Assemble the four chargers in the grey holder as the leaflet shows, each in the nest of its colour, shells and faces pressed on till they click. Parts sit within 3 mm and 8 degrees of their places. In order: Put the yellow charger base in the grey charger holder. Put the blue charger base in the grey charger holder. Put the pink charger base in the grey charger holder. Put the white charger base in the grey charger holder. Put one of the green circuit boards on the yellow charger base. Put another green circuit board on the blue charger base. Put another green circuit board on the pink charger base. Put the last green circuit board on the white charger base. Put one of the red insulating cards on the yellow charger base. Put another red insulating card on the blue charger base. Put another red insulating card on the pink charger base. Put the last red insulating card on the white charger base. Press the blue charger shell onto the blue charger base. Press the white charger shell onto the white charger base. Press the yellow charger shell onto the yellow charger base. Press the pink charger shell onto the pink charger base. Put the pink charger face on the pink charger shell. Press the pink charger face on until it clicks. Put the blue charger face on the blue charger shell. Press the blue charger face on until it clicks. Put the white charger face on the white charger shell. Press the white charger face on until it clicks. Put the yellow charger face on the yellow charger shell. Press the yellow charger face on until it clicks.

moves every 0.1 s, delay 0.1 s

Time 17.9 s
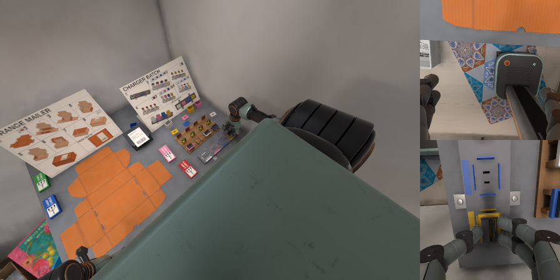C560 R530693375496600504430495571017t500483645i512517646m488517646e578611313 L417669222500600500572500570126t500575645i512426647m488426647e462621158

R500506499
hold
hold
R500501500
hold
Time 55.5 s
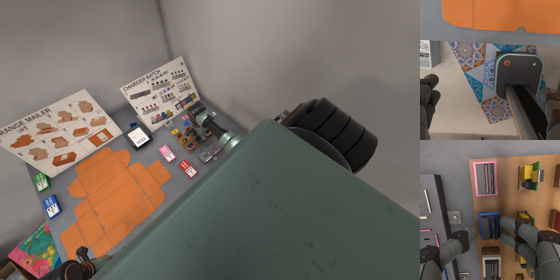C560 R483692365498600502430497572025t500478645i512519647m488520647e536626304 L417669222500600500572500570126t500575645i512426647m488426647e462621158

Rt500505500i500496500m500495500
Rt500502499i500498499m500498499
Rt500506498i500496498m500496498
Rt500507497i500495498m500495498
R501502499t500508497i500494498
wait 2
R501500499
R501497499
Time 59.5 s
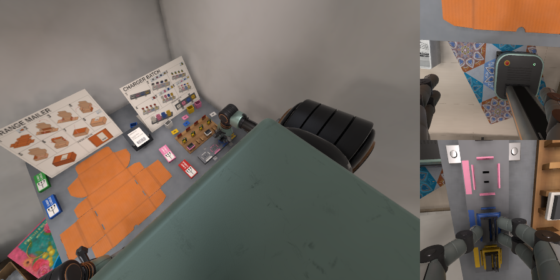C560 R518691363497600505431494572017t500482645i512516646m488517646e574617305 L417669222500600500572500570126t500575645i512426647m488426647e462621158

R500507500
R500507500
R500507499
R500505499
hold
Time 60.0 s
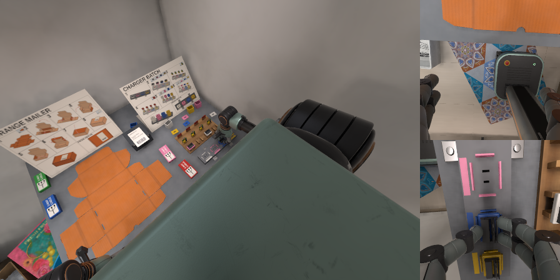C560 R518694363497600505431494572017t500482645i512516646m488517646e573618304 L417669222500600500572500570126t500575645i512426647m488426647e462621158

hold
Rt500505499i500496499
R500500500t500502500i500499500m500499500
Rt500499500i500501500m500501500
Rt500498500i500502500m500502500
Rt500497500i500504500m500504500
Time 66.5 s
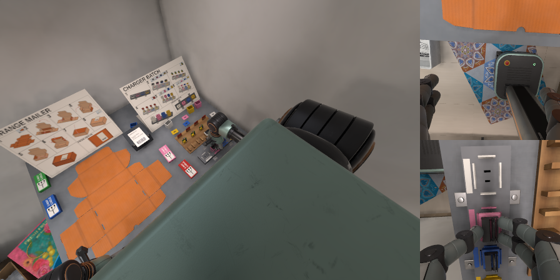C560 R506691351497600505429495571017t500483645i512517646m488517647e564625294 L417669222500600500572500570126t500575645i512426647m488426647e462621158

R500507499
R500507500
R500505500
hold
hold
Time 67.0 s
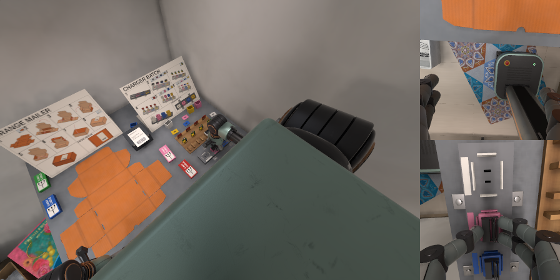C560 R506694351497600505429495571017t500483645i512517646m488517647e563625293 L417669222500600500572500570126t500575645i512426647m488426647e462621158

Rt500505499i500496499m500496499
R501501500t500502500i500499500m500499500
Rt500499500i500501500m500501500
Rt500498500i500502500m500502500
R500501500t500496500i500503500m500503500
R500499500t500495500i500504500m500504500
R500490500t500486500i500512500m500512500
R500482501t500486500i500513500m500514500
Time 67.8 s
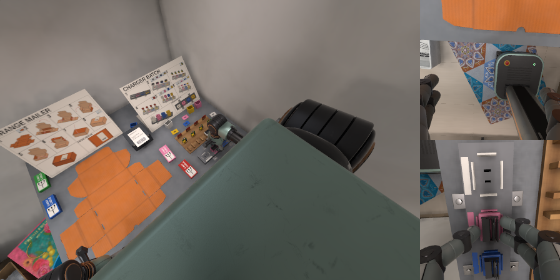C560 R506694351497600505429495571026t500478645i512522647m488521647e563625293 L417669222500600500572500570126t500575645i512426647m488426647e462621158

R498479506
R495484513
R489490527
R485496538499501500500i500501500
R483499543
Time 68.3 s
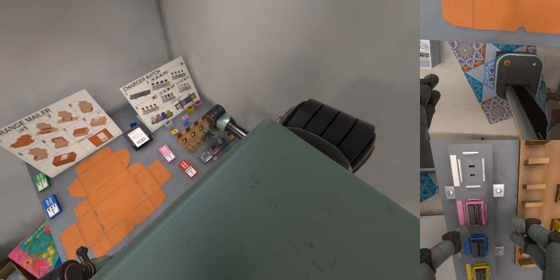C560 R503685359497600505429495571051t500465645i512533647m488534647e562624300 L417669222500600500572500570126t500575645i512426647m488426647e462621158

R483501543499501500500
R486504535499501500500
R491505524
R496504512
hold
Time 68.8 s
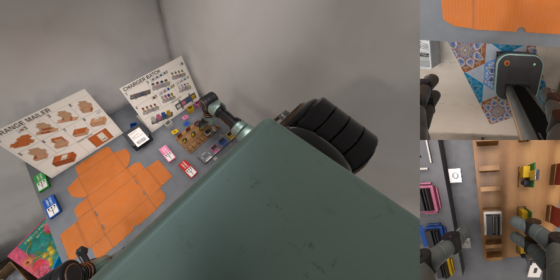C560 R496687376498600502431497572052t500465645i512534647m488534647e547622313 L417669222500600500572500570126t500575645i512426647m488426647e462621158

R500501499
hold
R500502500t500504500i500496500m500495499
R501509502500502500500t500512500i500488500m500487499
R501516503500503500500i500488500
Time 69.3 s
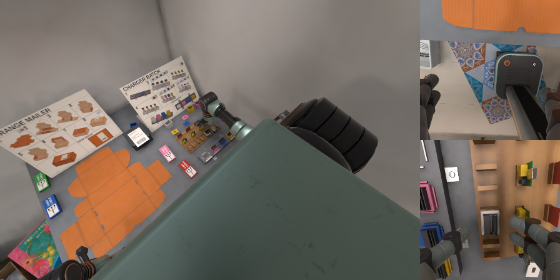C560 R496687377498600503431496572048t500467645i512532647m488532647e546622313 L417669222500600500572500570126t500575645i512426647m488426647e462621158

R501517502500503500500t500512500i500488500m500488500
R500513500t500508500i500492500m500492500
R501507500t500503499i500497499m500498500
R501503499t500502500i500497500m500498500
Rt500502500
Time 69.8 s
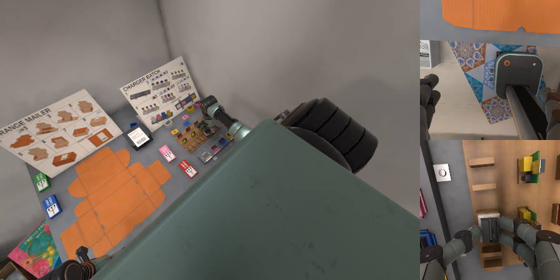C560 R496693378498600503433496574021t500480645i512519646m488519646e544622314 L417669222500600500572500570126t500575645i512426647m488426647e462621158

Rt500505499i500495499m500496499
hold
Rt500506498i500495498m500496499
Rt500506498i500495498m500495499
R501501500t500506498
R501495500i500495499
R501488500
R500480500
R500476498
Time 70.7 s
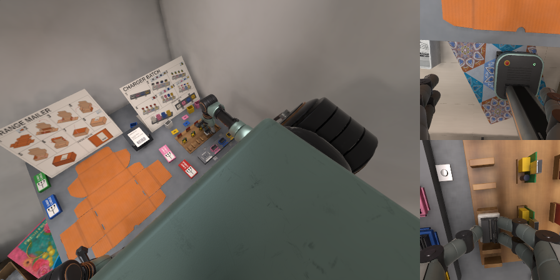C560 R496691378498600503433496574017t500482645i512517646m488517646e545622314 L417669222500600500572500570126t500575645i512426647m488426647e462621158

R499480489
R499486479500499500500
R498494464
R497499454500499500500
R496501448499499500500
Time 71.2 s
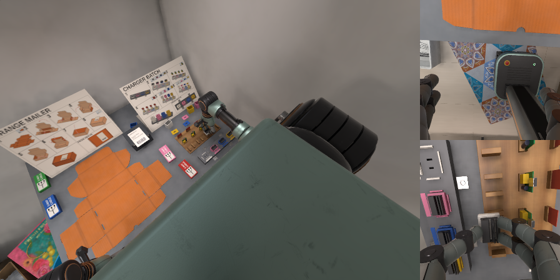C560 R495682370498600503433496574017t500482645i512517646m488517646e550623309 L417669222500600500572500570126t500575645i512426647m488426647e462621158

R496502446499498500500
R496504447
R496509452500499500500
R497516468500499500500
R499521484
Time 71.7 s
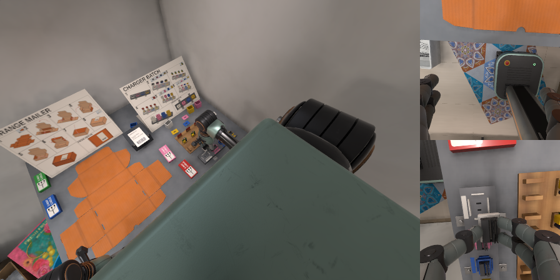C560 R494683344497600503431496572017t500482645i512517646m488517646e552629287 L417669222500600500572500570126t500575645i512426647m488426647e462621158

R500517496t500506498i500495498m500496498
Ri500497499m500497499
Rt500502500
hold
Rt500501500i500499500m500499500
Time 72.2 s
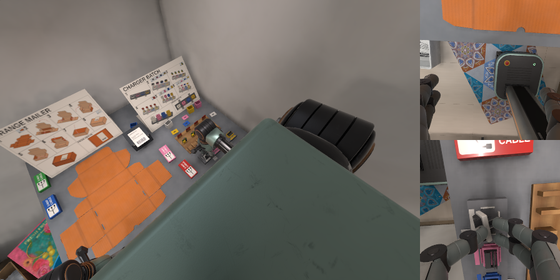C560 R493689339497600503431496572005t500489643i512511645m488512645e551629282 L417669222500600500572500570126t500575645i512426647m488426647e462621158

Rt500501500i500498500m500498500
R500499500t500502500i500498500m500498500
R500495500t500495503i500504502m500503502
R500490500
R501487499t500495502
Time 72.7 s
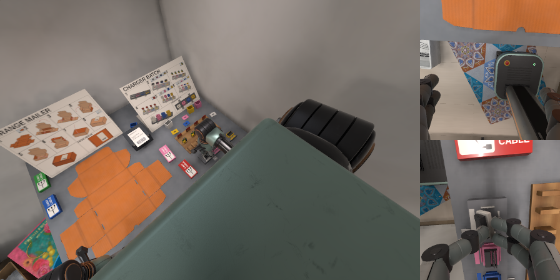C560 R493688340497600503431496572003t500490643i512510645m488510645e551629283 L417669222500600500572500570126t500575645i512426647m488426647e462621158

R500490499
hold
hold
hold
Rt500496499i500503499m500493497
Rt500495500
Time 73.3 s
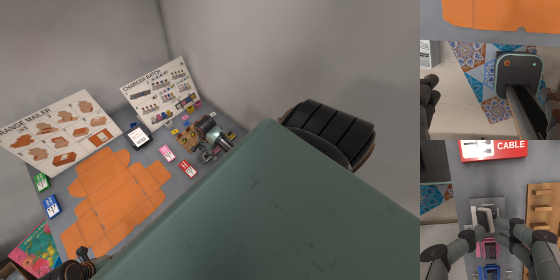C560 R493684339497600503431496572011t500485645i512514646m488513647e552629283 L417669222500600500572500570126t500575645i512426647m488426647e462621158

Rt500494501i500503500
Rt500493501i500505501m500494497
Rt500494501i500505501m500494497
Rt500494500i500505500m500494497
R501501500t500494500i500504500m500494497
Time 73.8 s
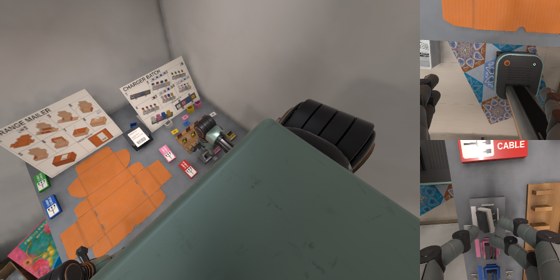C560 R493684339497600503431496572018t500477646i512519646m488504642e552629283 L417669222500600500572500570126t500575645i512426647m488426647e462621158

Rt500494500i500505500m500494497
Rt500494500i500505501m500494497
Rt500494500i500505501m500494497
Rt500494500i500505500m500494496
Rt500494500i500504500m500494496
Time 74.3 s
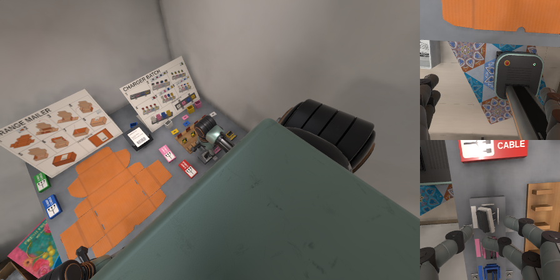C560 R493684339497600503431496572026t500468646i512526647m488496638e552629283 L417669222500600500572500570126t500575645i512426647m488426647e462621158

R500501500500502501500t500494499i500504499m500494496
R502501498500510504500i500505500m500495496
R504501497500519507500i500505500m500495496
R505501496500525509500i500505500m500495496
R504502496500525509500t500499500m500495496
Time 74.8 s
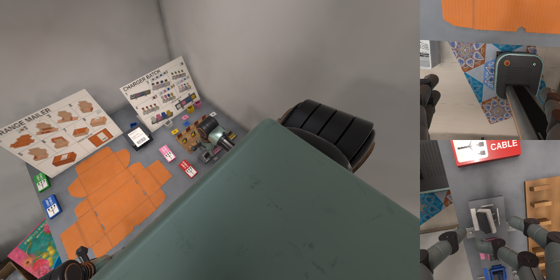C560 R494684339493600503441493581032t500460645i512532647m488487632e556628283 L417669222500600500572500570126t500575645i512426647m488426647e462621158

R504502496500525509500m500495496
R504503496500526510500m500496496
R504503496500526510500
R504504496500525510500m500499497
R503504496500525510500m500499498
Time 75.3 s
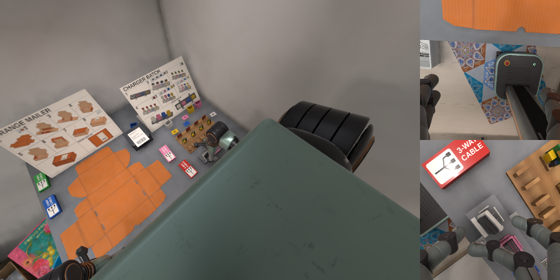C560 R495685337479597510484487598031t500460645i512536647m488481626e567625280 L417669222500600500572500570126t500575645i512426647m488426647e462621158

R502504496500525509500m500499498
R502505496500526509500m500499498
R502504497500525509500m500499498
R503504496500525510500m500499498
R503505496500526510500m500499498
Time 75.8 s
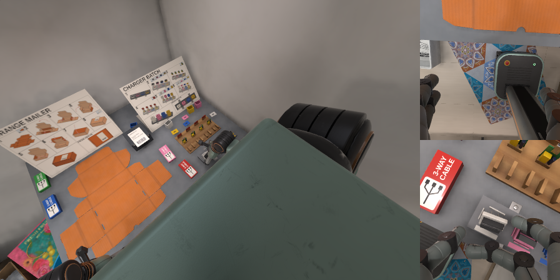C560 R496686336470593521531489594031t500460645i512536647m488480623e573622272 L417669222500600500572500570126t500575645i512426647m488426647e462621158

R502505496500525509500
R502505496501525509500m500500498
R502505496501526509500m500500498
R502505496500524509500t500501500m500500498
R501503498500515506500t500503500m500499498
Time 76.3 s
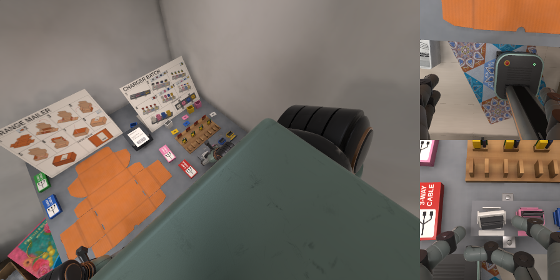C560 R497688334468588536571497570030t500460645i512536647m488479620e573620261 L417669222500600500572500570126t500575645i512426647m488426647e462621158

Rt500503499m500499498
Rm500499498
Rm500500498
Rt500501499i500495500m500502500
Rm500500498
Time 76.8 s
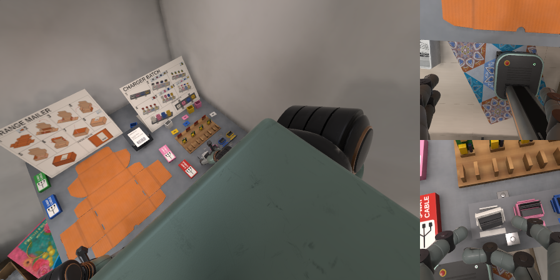C560 R498689334468586540580501560027t500463644i512536647m488478617e572620257 L417669222500600500572500570126t500575645i512426647m488426647e462621158

Rt500500499i500496500m500499497
Rt500500499
Rm500499497
hold
Rt500500499m500500498
Rm500500498
Rm500500498
Rt500501500m500500498
Rt500502500m500500498
Rm500500498
Rm500500498
Rt500496499m500500498
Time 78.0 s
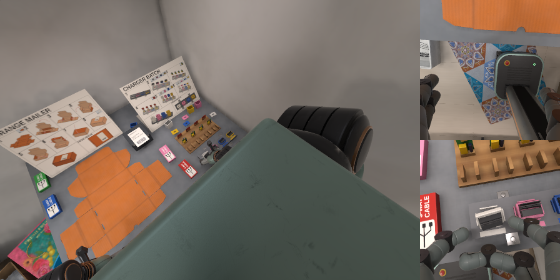C560 R498689334468586540580501560022t500465642i512531647m488477610e572620258 L417669222500600500572500570126t500575645i512426647m488426647e462621158

Rt500501500m500500498
Rt500502500m500500498
Rt500504500m500500498
Rm500500498
Rm500500498
Rt500501499m500500498
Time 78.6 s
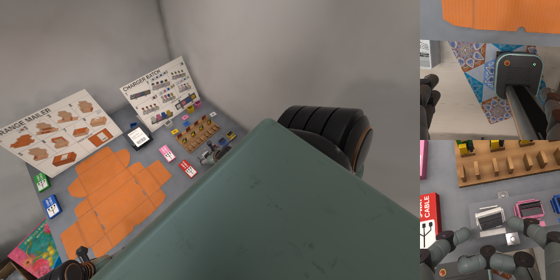C560 R498689334468586540580501560020t500468641i512531647m488477605e572620258 L417669222500600500572500570126t500575645i512426647m488426647e462621158

Rm500500498
Rm500500498
Rt500501499m500500498
Rm500500498
Rt500501499m500500498
Rt500502499m500500498
Rm500500498
R500503501501501500500t500502499m500500498
R499506501503502501500m500500498
R498507501504502501500t500502499m500500498
R499507501504501501500
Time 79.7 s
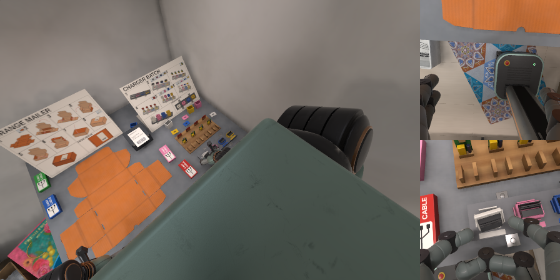C560 R497690334468585543581500559016t500471638i512531647m488478600e571620257 L417669222500600500572500570126t500575645i512426647m488426647e462621158

R499507501504501501500m500501498
R499507502504501501500
R498506502
R498506502
R498506503
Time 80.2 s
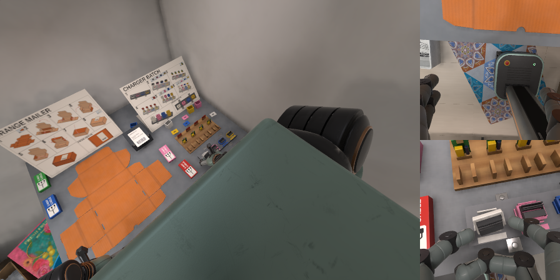C560 R496693335468582548582498558015t500472638i512531647m488479597e569621254 L417669222500600500572500570126t500575645i512426647m488426647e462621158

R498506503
R498505503
R498505503
R498506503
R499506503
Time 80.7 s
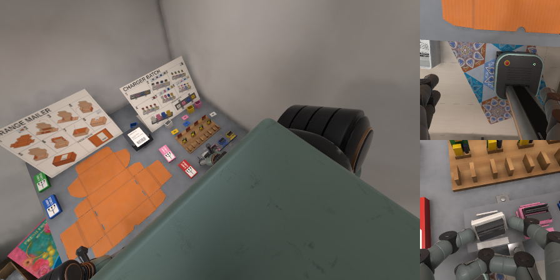C560 R495695337468582548582498558015t500472638i512531647m488479597e567622256 L417669222500600500572500570126t500575645i512426647m488426647e462621158

hold
Rt500501499
R500501500t500500499
hold
hold
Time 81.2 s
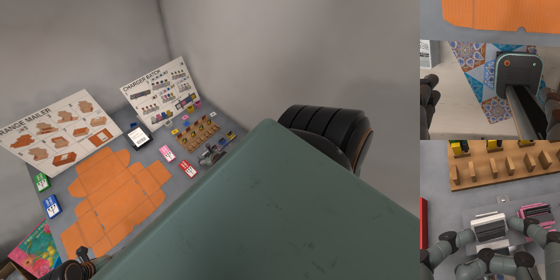C560 R495696337468582548582498558016t500472637i512531647m488479597e567622257 L417669222500600500572500570126t500575645i512426647m488426647e462621158

Rt500501499
R500502500t500502499
Rt500503499
Rt500503499
R500501501t500504500
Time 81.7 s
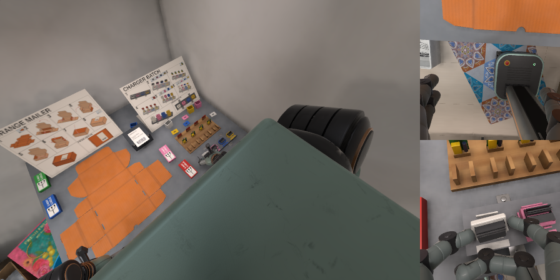C560 R495696337468582548582498558015t500473636i512531647m488479597e567622257 L417669222500600500572500570126t500575645i512426647m488426647e462621158

hold
hold
Rt500501501
Rt500503500i500495500
Rt500507499
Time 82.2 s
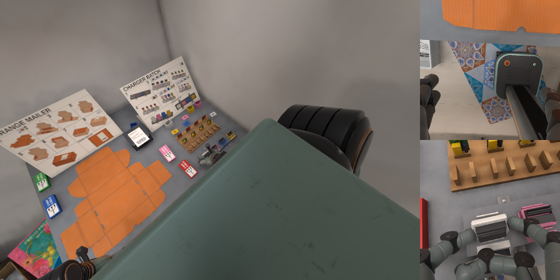C560 R495696337468582548582498558014t500474638i512531647m488479597e567622257 L417669222500600500572500570126t500575645i512426647m488426647e462621158

Ri500495500
Rt500508498i500495500
Ri500494499
Rt500508498i500493499
hold
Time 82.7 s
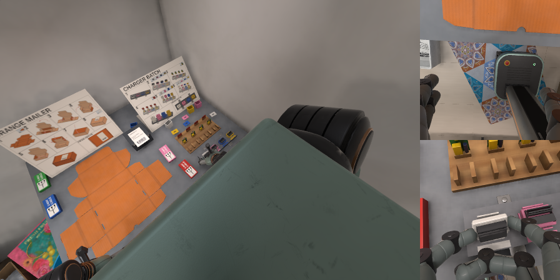C560 R495696337468582548582498558011t500476638i512528647m488479597e567622257 L417669222500600500572500570126t500575645i512426647m488426647e462621158

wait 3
R502500501
R502499501
R501497501
R501496501500500499500
R500494502496500496500
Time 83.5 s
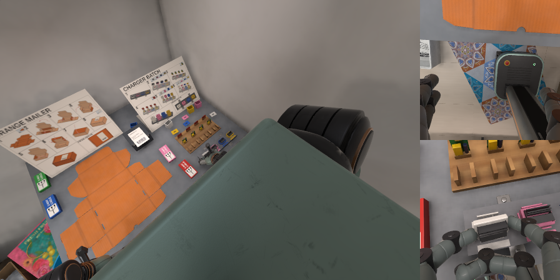C560 R495695337468582548582498558010t500477638i512529648m488479597e567622257 L417669222500600500572500570126t500575645i512426647m488426647e462621158

R499494502492501492500
R498495502490501490500
R498498500490500489500
R498499500489500489500
R498499501488500488500
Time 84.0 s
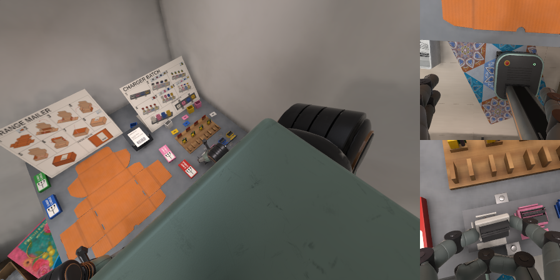C560 R495693338480590538581494558009t500478637i512531648m488479597e562625261 L417669222500600500572500570126t500575645i512426647m488426647e462621158

R498500502488500488500
R498500502488500488500
R498500501488501488500
R498499501488501488500
R498500501489500488500
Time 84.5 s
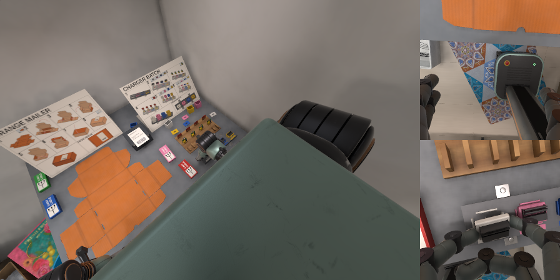C560 R494692338500598518580490559009t500478637i512531648m488479597e550629271 L417669222500600500572500570126t500575645i512426647m488426647e462621158

R498500502489500488500
R498500501488500488500
R498500502488501488500
R498501502488501488500
R498501501489500489500
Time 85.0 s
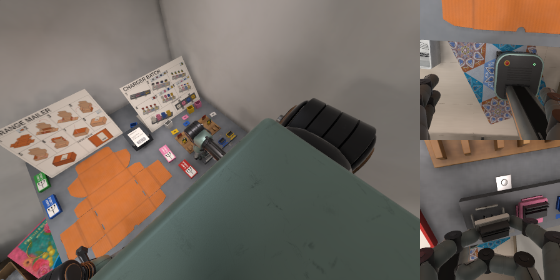C560 R494692338521598497578485561009t500478637i512531648m488479597e537630283 L417669222500600500572500570126t500575645i512426647m488426647e462621158

R499500500493500493500
R500500500
hold
hold
R501501500501500499500
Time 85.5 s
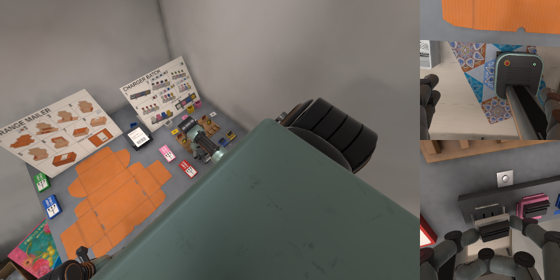C560 R494692338531594487576483562009t500478637i512531648m488479597e530629289 L417669222500600500572500570126t500575645i512426647m488426647e462621158

R499502499501499497500
R498503498501498494500
hold
R499502499501499498500
R501504500
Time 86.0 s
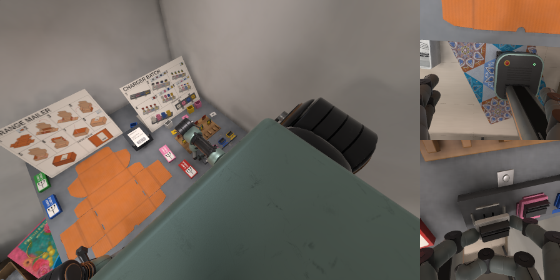C560 R493692338537592489574478563009t500478637i512531648m488479597e527629288 L417669222500600500572500570126t500575645i512426647m488426647e462621158

R501506500
R501507500
R500507500
R500500500
hold
